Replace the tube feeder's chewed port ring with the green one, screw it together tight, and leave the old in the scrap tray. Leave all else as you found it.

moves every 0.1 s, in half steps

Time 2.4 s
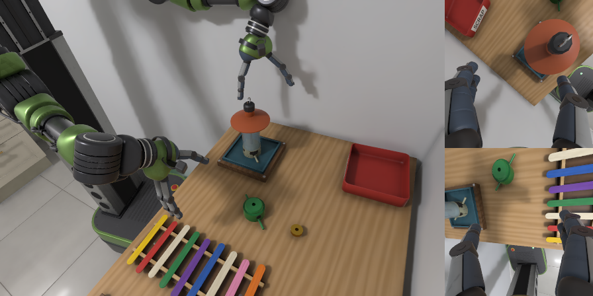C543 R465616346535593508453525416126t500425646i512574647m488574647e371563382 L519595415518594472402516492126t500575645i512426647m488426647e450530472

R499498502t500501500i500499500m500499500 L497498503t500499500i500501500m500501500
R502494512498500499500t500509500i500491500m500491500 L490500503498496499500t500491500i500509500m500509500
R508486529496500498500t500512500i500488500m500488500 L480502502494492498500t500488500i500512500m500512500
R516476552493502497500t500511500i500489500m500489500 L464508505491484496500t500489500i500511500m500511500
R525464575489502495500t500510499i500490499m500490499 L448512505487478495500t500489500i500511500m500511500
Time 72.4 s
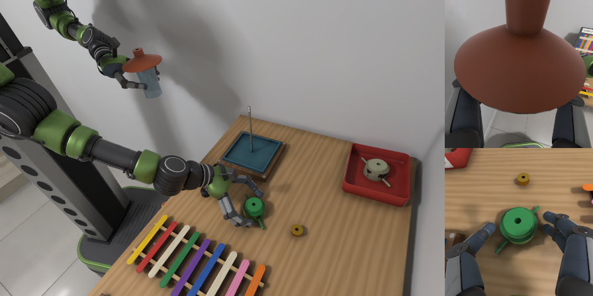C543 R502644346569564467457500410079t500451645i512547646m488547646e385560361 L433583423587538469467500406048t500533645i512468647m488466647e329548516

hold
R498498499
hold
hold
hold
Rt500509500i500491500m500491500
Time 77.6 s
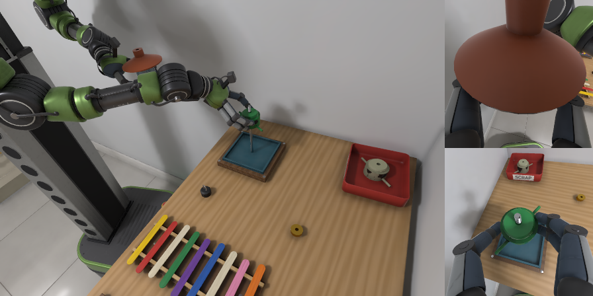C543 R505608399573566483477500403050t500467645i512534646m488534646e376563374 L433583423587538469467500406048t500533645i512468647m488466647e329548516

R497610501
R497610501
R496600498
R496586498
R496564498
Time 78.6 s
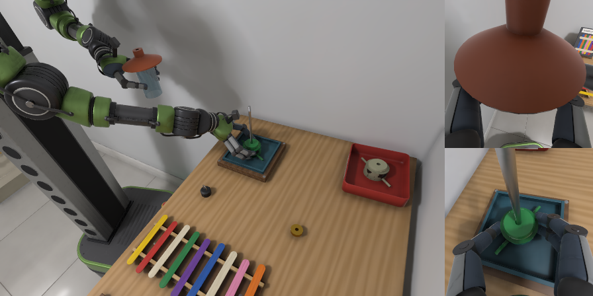C543 R505639399573566483477500403050t500467645i512534646m488534646e387559377 L433583423587537469467500406048t500533645i512468647m488466647e329548516

R498500499
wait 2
Rt500507499i500494499m500493499
Rt500501500i500499500m500499500
Rt500499500i500502500m500502500
Rt500497500i500503500m500503500
Rt500497500i500504500m500504500
Rt500491500i500508500m500508500
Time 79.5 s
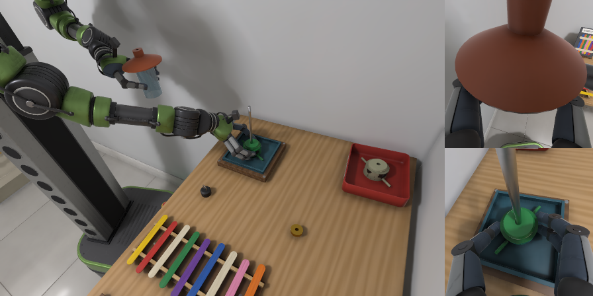C543 R505639400573566483477500403056t500463645i512537646m488536646e387559377 L433583423587537469467500406048t500533645i512469646m488467646e329548516

Rm500510500
Rm500511500
Rm500509500
hold
R491492501
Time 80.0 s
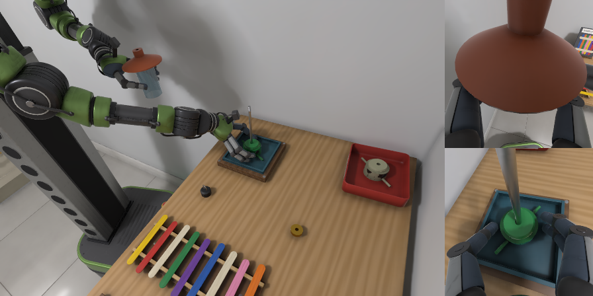C543 R505639399573566483477500403073t500456645i512543646m488548646e387559377 L433583423587537469467500406048t500533645i512469646m488467646e329548516

R481478503
R467464506m500497501
R456450508m500495500
R446448500502500505500 L506498496
R441452485505502513500m500497500 L526496489
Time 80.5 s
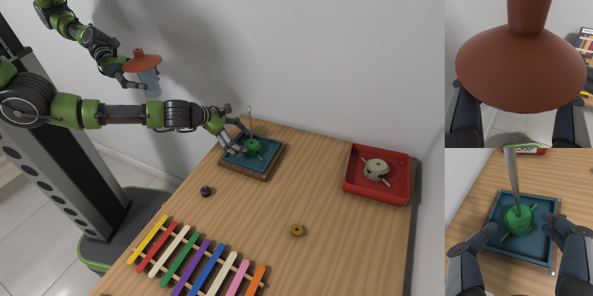C543 R499632401573567483477500403072t500456645i512543646m488545646e376563375 L433583423587537469467500406048t500533645i512469646m488467646e329548516

R439466460508506527500 L556496480
R438484436511508541500 L584496469502500501500
R439498417516510552500 L606496463
R438508408518510557500 L618496460
R437510405519510560500 L622496459502500501500
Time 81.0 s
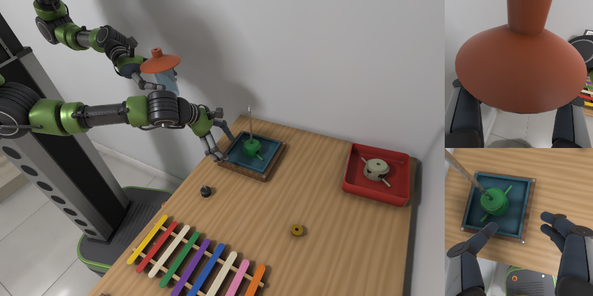C543 R486629388550586487472502404071t500456645i512543646m488544647e368566370 L451583417587538469466501406048t500533645i512469646m488467646e336559499

R437510405518510561500 L624494460
R438508408517510559500 L622494459502500501500
R442508414517508554500 L622492459
R450506426513508547500 L623494457501498503500
R461506441511506537500 L625492458
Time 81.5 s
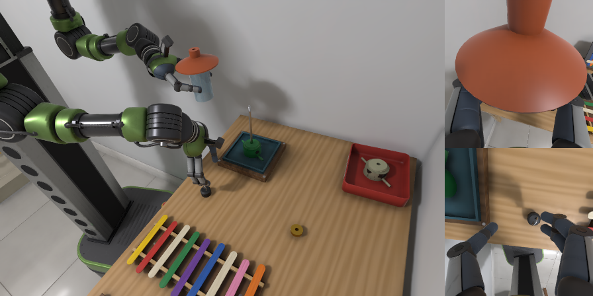C543 R472631370512599497465502406071t500456645i512543646m488544647e374564365 L477582408587539470467501406048t500533645i512469646m488467646e358568482

R475502462506504526500 L625494458502500501500
R484502481 L622492459502500501500
L609504465
L587524473502500501500
R497498501 L557552482
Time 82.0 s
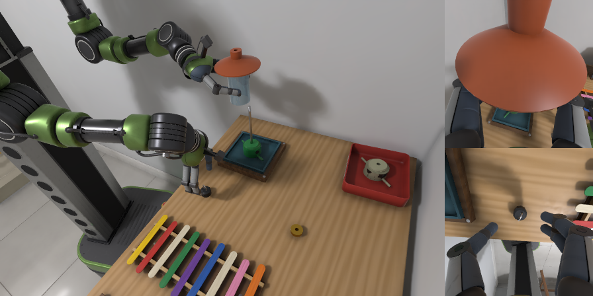C543 R469632365500600500463500407071t500456645i512543646m488544647e378563363 L502583400587540470467502406048t500533645i512469646m488467646e382568470

L527576492
L508594497
L497604501
L496600500
L497584501
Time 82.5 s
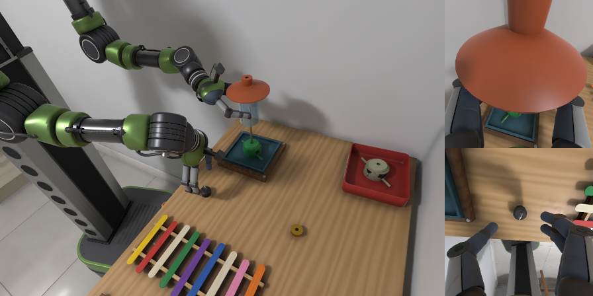C543 R469632365500600500464500407071t500456645i512543646m488544647e378563363 L506600398587540470467502406048t500533645i512469646m488467646e386567469

L497556501
L497528501
hold
hold
L497498501
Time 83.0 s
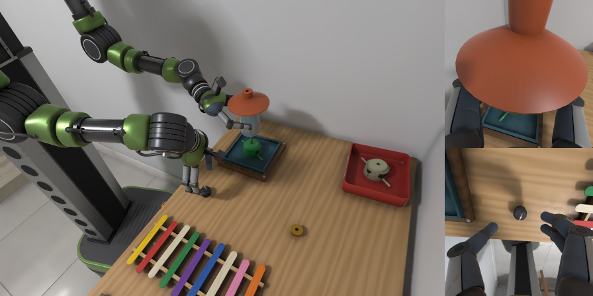C543 R469632365500600500464500407071t500456645i512543646m488544647e378563363 L506610398587540470467502406048t500533645i512469646m488467646e387567468

hold
R497500501t500505500i500495500m500496500
R497506501500506500500m500489500 L499502502
R498516499500512500500t500506500i500495500 L501508503
R498528499500518500500t500505500i500495500m500495500 L501516503
R498534499500522500500t500505501i500495501m500496500 L499524502
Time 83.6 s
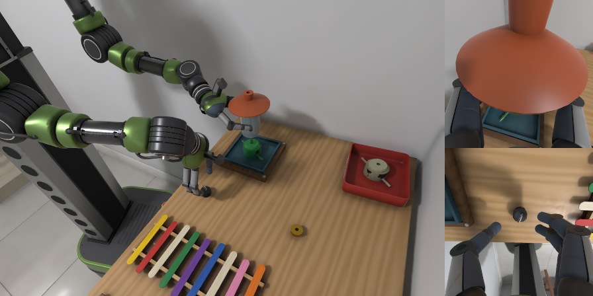C543 R469635365500600500457500410057t500462645i512538646m488535647e377563363 L506612399587540470467502406048t500533645i512469646m488467646e388567468

R498538499500524500500t500505500i500495500m500498500 L497534501
R498536499500524500500t500502500i500498500m500497500 L497540501
R498530499500520500500t500507499i500495499m500493499 L497544501
R497524501500516500500t500502500i500498500m500498500 L497546501
R497520501t500500501i500499500m500501500 L497538501
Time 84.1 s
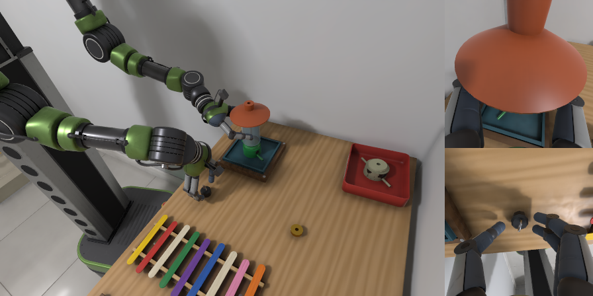C543 R469642365500600500444500417046t500468645i512532646m488530646e377563363 L506621399587540470467502406048t500533645i512469646m488467646e390566467

R497518501 L497530501
R498516499t500498500 L497522501
R498514499 L497518501
R497510501 L497512501
hold
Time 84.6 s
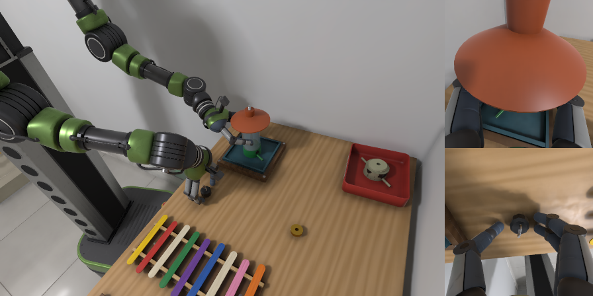C543 R469646365500600500443500418050t500466645i512533646m488533646e377563363 L506625399587540470467502406048t500533645i512469646m488467646e393566465

L497502501499500502500
hold
hold
L497500501500500500500
Rt500508500i500492500m500492500 Lt500493499i500504499m500506499
Rt500512500i500489500m500488500 Lt500499500i500500501m500501500
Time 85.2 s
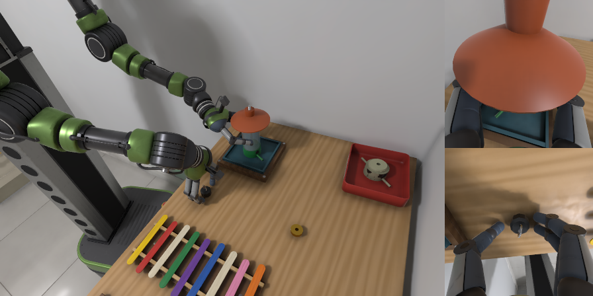C543 R469646365500600500443500418045t500469645i512530646m488531646e378563363 L506625399587540470467502406049t500533645i512469646m488467646e393566465

Rt500512500i500489500 Lt500502500i500498500m500498500
Rt500511500i500489500m500488500 Lt500503500i500497500m500497500
R498500499t500506498i500495499m500496499 L500500500t500504500i500496500m500496500
Rt500512496i500491497m500491497 L500500500t500508500i500491500m500493500
Rt500516494i500487496m500489496 Lt500514500i500485500m500487500
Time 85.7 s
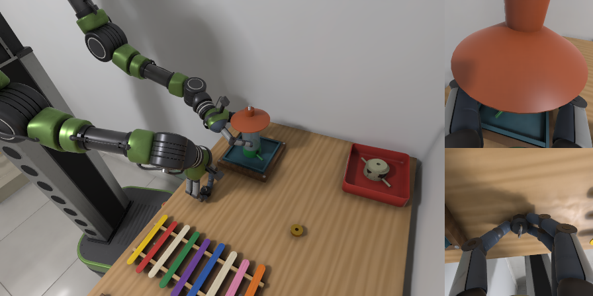C543 R469646365500600500443500417023t500480644i512520646m488519646e377563363 L506626399587540470467502406061t500540645i512462647m488461646e393566465

hold
Ri500487496m500489497
Lt500503500
hold
Ri500487496
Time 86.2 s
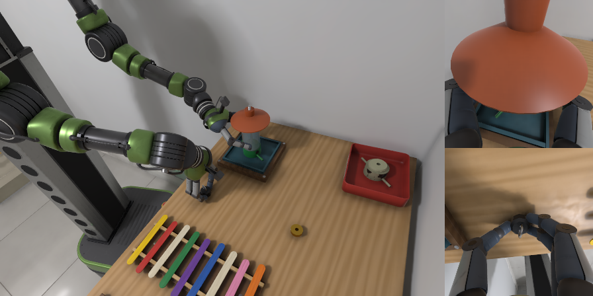C543 R469646365500600500443500418022t500481644i512520646m488519646e377563363 L506626399587540470467502406081t500550645i512451647m488451646e393566465

R499492502 L488498504
R499476502 L468498511
R497456501500498500500 L448498517
R497432501500496500500 L430498523
R497412501500494500500 L420494526
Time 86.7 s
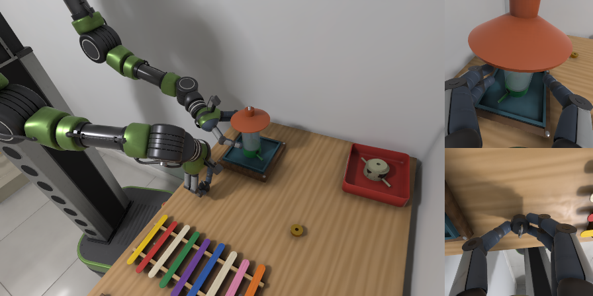C543 R469638365500600500445500417022t500481644i512520646m488519646e376564363 L498626402587540470467502406082t500550645i512451647m488451646e386567469

R500394500500492500500 L417490529
R506384507500488500500 L417478529
R515378517500482500500 L420462528
R528382531500476500500 L422440527498500499500
R542392545500468500500 L424416527497500501500
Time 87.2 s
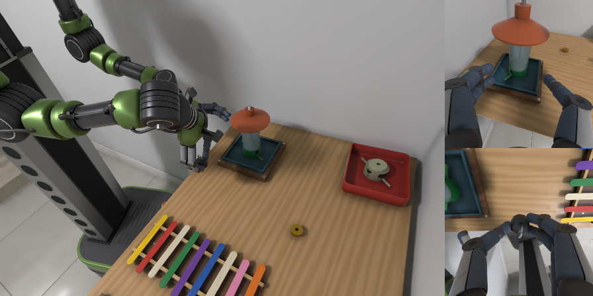C543 R472614368500600500455500411022t500481644i512520646m488519646e377563364 L481618407587540470467501406082t500550645i512451647m488451646e368569477

R554404559500464500500 L427402526
R561414568500458500500 L431398526
R567420573500456500500 L440410521
R569426576500454500500 L452426517497500501500
R567434573500456500500 L468450511
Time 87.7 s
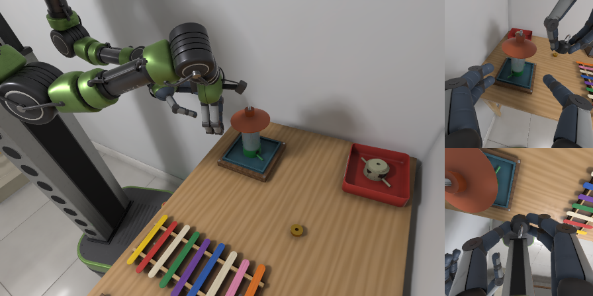C543 R486597382500600500484500401022t500481644i512520646m488519646e395555366 L468600412586541470467500406082t500550645i512451647m488451646e352566486

R563446569502460501500 L483472506
R557462562502466501500
R551478555500472500500
R544492550501476498500
R538500544501478498500
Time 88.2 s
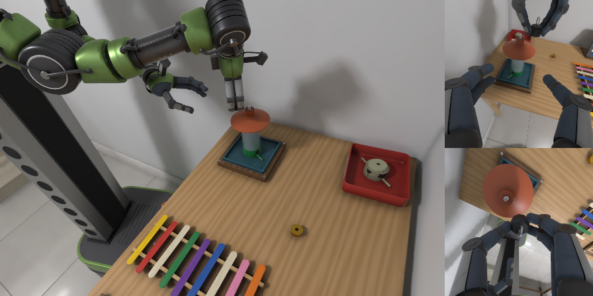C543 R498591394500600500507500400022t500481644i512520646m488519646e411542372 L467598413586541469467499406082t500550645i512451647m488451646e349565487

R528504533501484498500
R516502519
hold
hold
L496498498
R496498498
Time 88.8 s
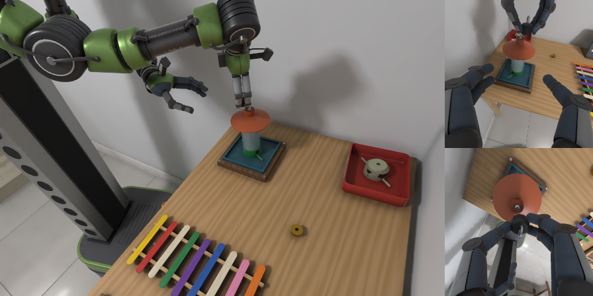C543 R501592398500600500512500401022t500481644i512520646m488519646e416537374 L467598413586541469467499406082t500550645i512451647m488451646e349565487

hold
hold
Ri500486495
hold
R497498497
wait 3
R511500505497500501500
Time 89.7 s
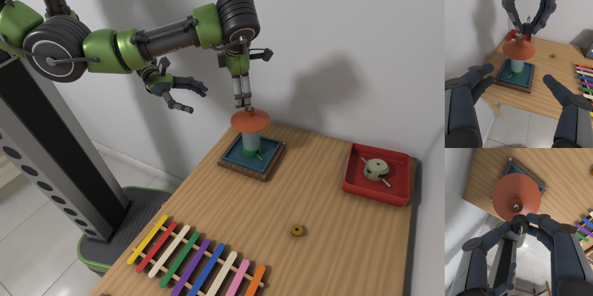C543 R501592397500600500512500401021t500481644i512520646m488519646e416537373 L467598413586541469467499406082t500550645i512451647m488451646e349565488

R526504511
R531508513496500500500
R524510510496500500500
R513508505
R504502502
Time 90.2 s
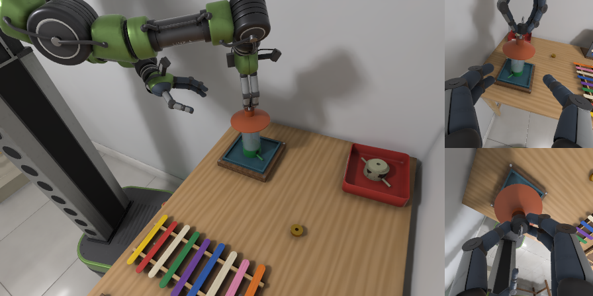C543 R506594399499600498512498401021t500481644i512520646m488519646e422529375 L467598413586541469467499406082t500550645i512451647m488451646e349565488

hold
hold
hold
hold
R496502498
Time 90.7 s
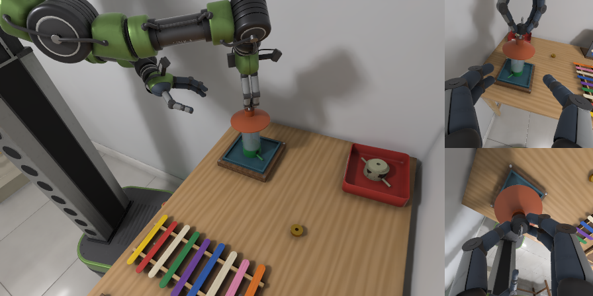C543 R506594399499600497512497401021t500481644i512520646m488519646e423529375 L467598413586541469467499406082t500550645i512451647m488451646e349565488

R496506498
R496512498
R496512498
hold
hold
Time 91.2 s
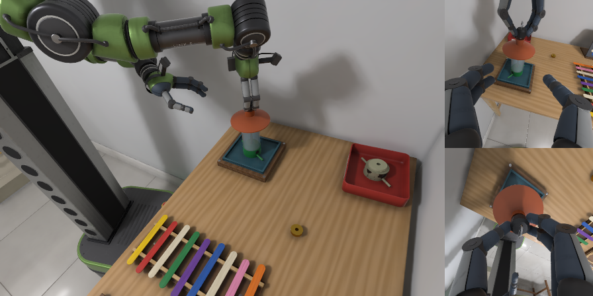C543 R506596399499600497512497401021t500481644i512520646m488519646e423528375 L467598413586541469467499406082t500550645i512451647m488451646e349565488

hold
R497502501
R497504501500502500500
R497504501500518500500
R498500499500540500500
R498500499500566500500
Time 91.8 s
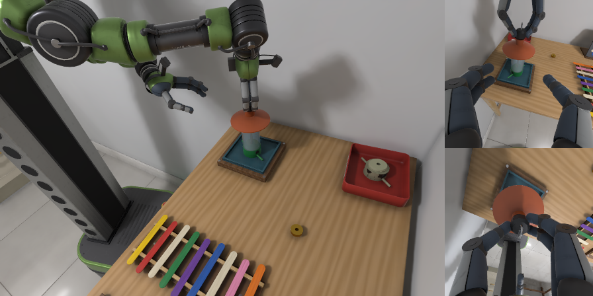C543 R506597399499600497499497400021t500481644i512520646m488519646e421530375 L467598413586541469467499406082t500550645i512451647m488451646e349565488

R498500499500586500500
R498500499500598500500
R499500497501604498500
R499500497501604498500
R499500497501602498500
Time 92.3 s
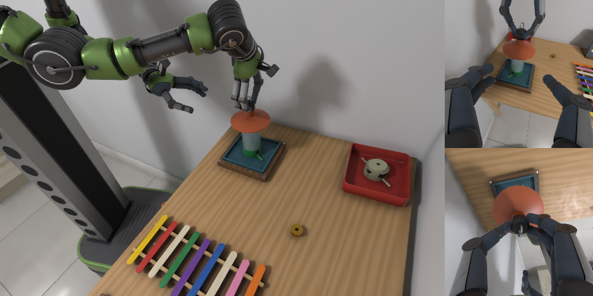C543 R506597399497600499434497425021t500481644i512520646m488518646e411542376 L467598413586541469467499406082t500550645i512451647m488451646e349565488

R498500499500596500500
R499500497500586500500
R498500499500560500500
hold
hold
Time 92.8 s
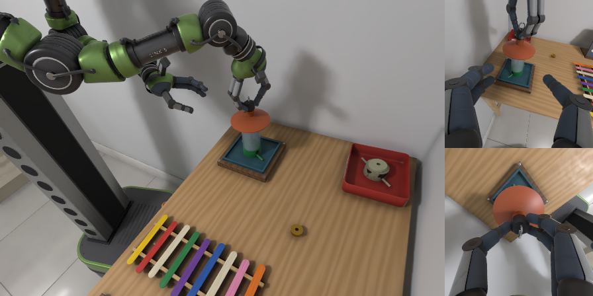C543 R507597399497600500407497463021t500481644i512520646m488518646e407546378 L467598413586541469467499406082t500550645i512451647m488451646e349565488

hold
hold
R496498498499488497500t500510497i500489497m500492498
R496496498499474497500t500503499i500496499m500497499
R496498498497448503500t500499500i500501500m500501500
R497498501493424508500t500498500i500502500m500502500
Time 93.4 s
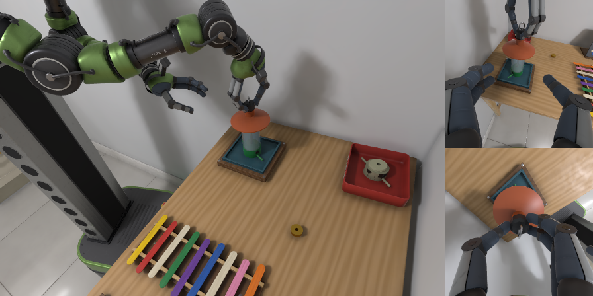C543 R506597399497600499412497452023t500479645i512520646m488519646e407546378 L467598413586541469467499406082t500550645i512451647m488451646e349565487

R499498502489398511500t500498500i500504500m500504500
R497498503487378512500t500497500i500504500m500505500
R497498503483366510500t500493500i500506500m500509500
R494498504480362507500t500492500i500505500
R494496504481360503500t500493500
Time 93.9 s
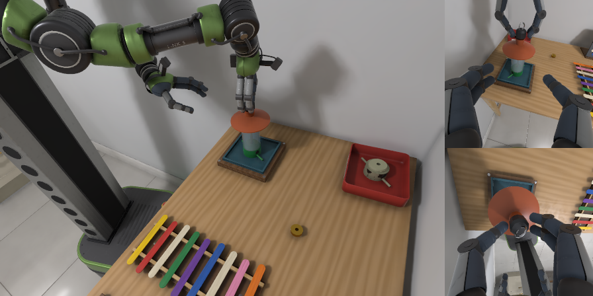C543 R506597399496599486469485406035t500474645i512526646m488526646e418534379 L467598413586541469467499406082t500550645i512451647m488451646e349565488

R492496503485360500500t500497500i500502500
R491496501490360498500
R492498499496360498500t500501500
R493498495500360500500
R493498495500360500500
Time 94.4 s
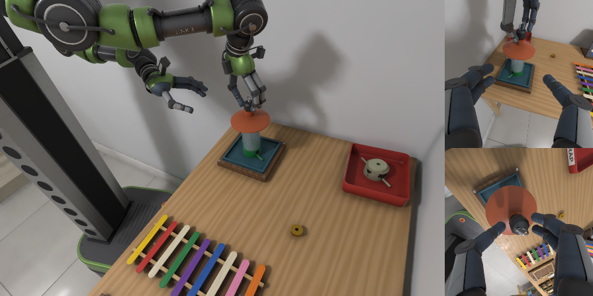C543 R506597399517597483570476433042t500469645i512528646m488529646e424525382 L467598413586541469467499406082t500550645i512451647m488451646e349565488

R493498495500360500500
R493498495500360500500
R496496494499360502500
R496496494499360502500
R498496495499360502500
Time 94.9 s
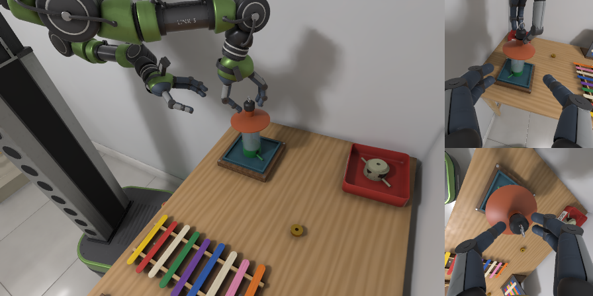C543 R506597399523597506594476524042t500470645i512528646m488529646e426522384 L467598413586541469467499406082t500550645i512451647m488451646e349565488

R498500495500360500500
R500498496500360500500
R500498496500360500500
R501496498500360500500
R501498498498360499500
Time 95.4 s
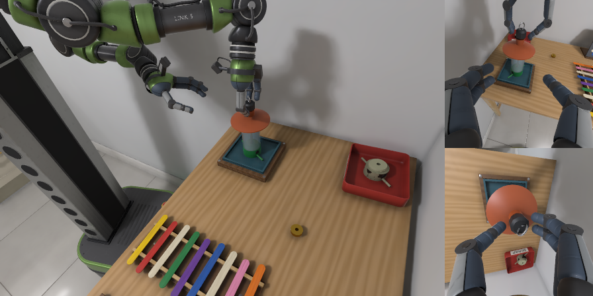C543 R506597398510597523539475589042t500470645i512528646m488529646e423525384 L467598413586541469467499406082t500550645i512451647m488451646e349565488

R501498498498360499500
R501498498498360499500
R500500500500360500500
R501498503500360500500
R501500503501362498500
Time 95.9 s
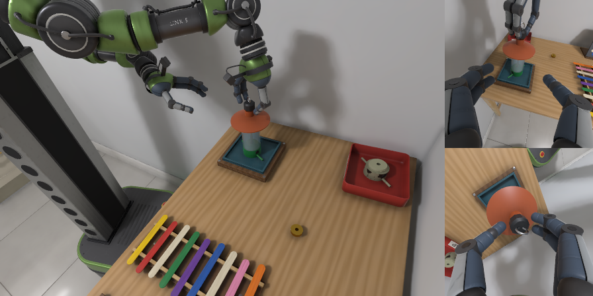C543 R507597399483597518437475573042t500470645i512528646m488529646e420530384 L467598413586541469467499406082t500550645i512451647m488451646e349565488

R501498503501366498500
R501498503501384498500
R499498502499406497500
R498498499499442497500
hold
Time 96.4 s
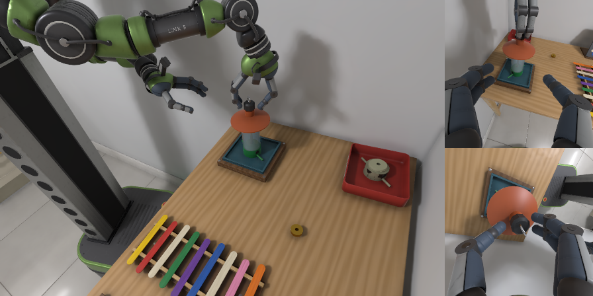C543 R507597399476597501403476507042t500470645i512528646m488529646e418533383 L467598413586541469467499406082t500550645i512451647m488451646e349565488

hold
hold
hold
Rt500503500i500497500m500497500
Rt500511500i500489500m500489500
hold
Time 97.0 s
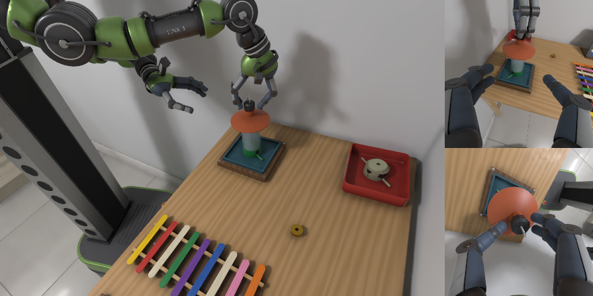C543 R507597399476597500403476503037t500473645i512526646m488527646e418533382 L467598413586541469467499406082t500550645i512451647m488451646e349565488

Rt500502500i500500501m500500501
Rt500506498i500495499m500495499
Rt500517493i500487495m500486495
Rt500529486i500476490m500475490
Rt500528486i500477490m500476490
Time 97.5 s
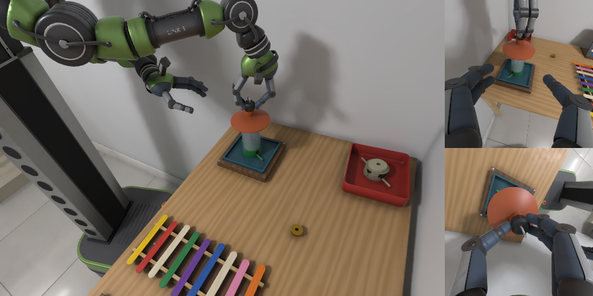C543 R507597399476597500403476503021t500481643i512519646m488520646e418533382 L467598413586541469467499406082t500550645i512451647m488451646e349565488

R498496499500504500500i500478491
R496496498502526501500t500526488
R495496496502556501500
R495496496500592500500
R496496494500616500500
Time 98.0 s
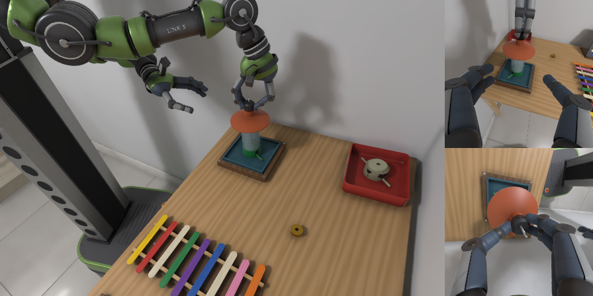C543 R507597399477597509410476536021t500482643i512518646m488520646e418533383 L467598413586541469467499406082t500550645i512451647m488451646e349565488

R493496495498632499500
R493496495498638499500
R493496497498642499500
R493496497500642500500
R492496499500642500500
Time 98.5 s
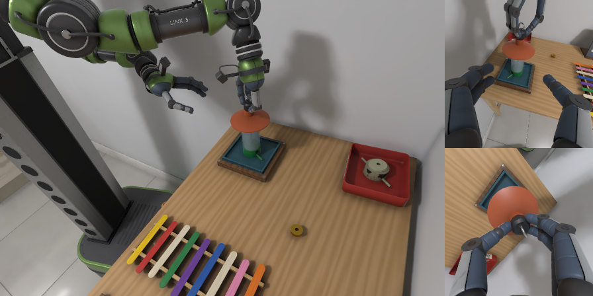C543 R506597398496597524482476595021t500482643i512518646m488520646e421530384 L467598413586541469467499406082t500550645i512451647m488451646e349565488

R492496499500640500500
R494496500499640502500
R493496501499640502500
R493496501499642502500
R493496501500642500500
